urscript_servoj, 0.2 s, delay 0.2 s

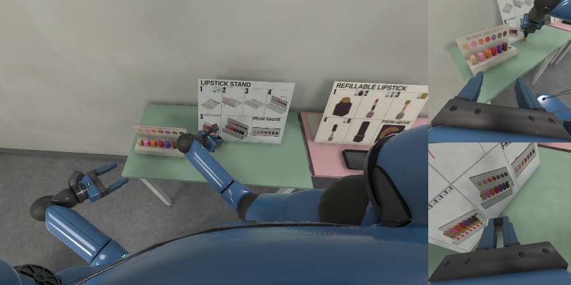R joints -30 11 89 -48 -100 -96, 524 -147 74, 33 -66 -68, -89 -45 0, 18. L joints 43 -3 107 66 -104 87, 438 282 128, 50 -74 -45, -86 -48 -18, 69. Torso joints 737. Base. Camera 96 -17 797, 50 -13 -86, -24 -97 0
servoj([-0.5266, 0.2007, 1.5582, -0.8410, -1.7402, -1.6701]) # right
rq_move(207) # right
servoj([0.7540, -0.0480, 1.8640, 1.1444, -1.8149, 1.5269]) # left
rq_move(68) # left
set_torso([0.737])
set_base([0.000, 0.000, 0.0000])

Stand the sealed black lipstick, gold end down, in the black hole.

servoj([-0.6085, 0.2173, 1.7687, -0.8144, -1.7817, -1.8639]) # right
rq_move(225) # right
servoj([0.7545, -0.0471, 1.8624, 1.1445, -1.8153, 1.5264]) # left
set_base([0.000, 0.000, 0.0002])
